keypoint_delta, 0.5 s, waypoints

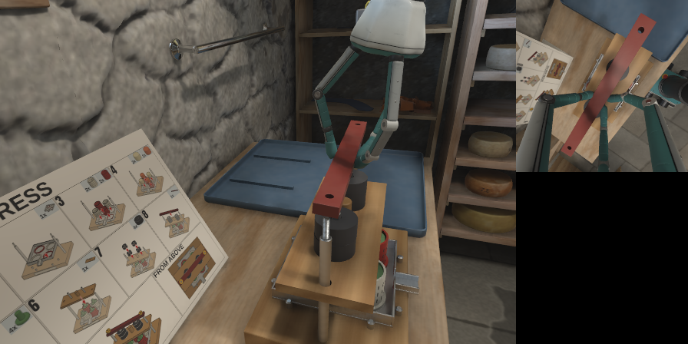R 121 199 447, -20 98 6, 91 21 -36, 25, tips 0 -25 199, 11 11 197, -11 11 197. Base. Camera 453, -3 43 90, 100 6 0

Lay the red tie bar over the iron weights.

R491502501529508494503498505t500511497i497494498m504493498 B500500500
